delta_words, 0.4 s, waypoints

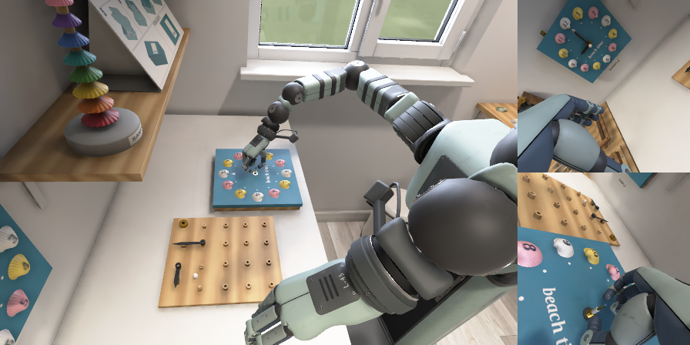R 27 624 698, 3 99 -14, -81 -6 -59, 15, tips 14 20 90, 14 59 92, 5 36 62, -8 34 55. L 65 338 125, 0 100 0, 98 0 19, 81, tips 13 10 103, 18 -89 104, 3 -89 105, -11 -90 102. Base. Camera 672, 4 67 74, 100 -7 0

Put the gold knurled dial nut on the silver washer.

R left 9 up 24 near 9 tipaway 0 open 6t500496500i500504500m500500500r500500500 L right 0 tipaway 0 B500500500
